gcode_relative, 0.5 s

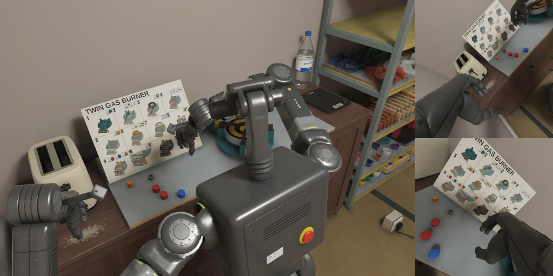R 443 1 166, 1 0 -100, 100 2 1, 38, tips 14 21 124, 24 73 125, 7 73 125, -10 40 66, -21 39 60. L 216 408 258, 0 0 -100, -97 26 0, 34, tips 15 -23 124, 23 -71 126, 6 -71 126, -10 -40 66, -22 -39 60. Base. Camera -366 374 847, 71 -40 -59, -53 -85 -5

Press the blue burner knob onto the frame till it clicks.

T1 G91 G1 X-50.4 Y61.4 Z-64.2 A0.1 B0.4 C-0.3 S37.6
T2 G91 G1 X-0.3 Y0.5 Z-0.1
